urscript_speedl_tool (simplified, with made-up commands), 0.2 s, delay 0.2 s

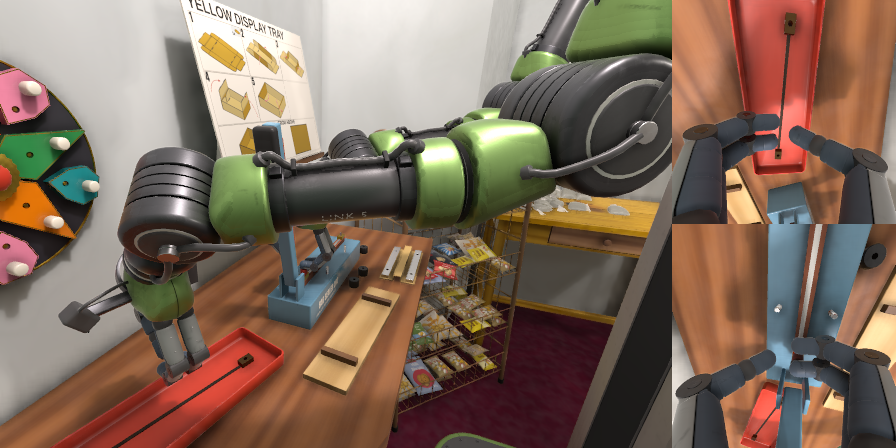R -66 303 570, -13 99 1, 98 13 -18, 13, tips 0 -17 130, 12 16 130, -12 12 126. L -195 304 317, -5 100 4, -75 -7 65, 9, tips 0 14 129, 12 -13 131, -12 -13 131. Base. Camera 382, 1 35 94, 100 -2 0

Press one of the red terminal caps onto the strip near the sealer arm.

right: speedl(in_tool([0.000, 0.007, 0.014, 0.00, 0.00, 0.00]), a=5)
right: rq_move(218)
right: set_thumb([0.000, 0.000, 0.000])
right: set_index([0.000, 0.000, 0.000])
right: set_middle([0.000, 0.012, 0.011])
left: speedl(in_tool([0.000, 0.000, 0.000, 0.00, 0.00, 0.00]), a=5)
left: rq_move(237)
left: set_thumb([0.000, 0.000, 0.000])
left: set_index([0.000, 0.000, 0.000])
left: set_middle([0.000, 0.000, 0.000])
set_base([0.000, 0.000, 0.00])
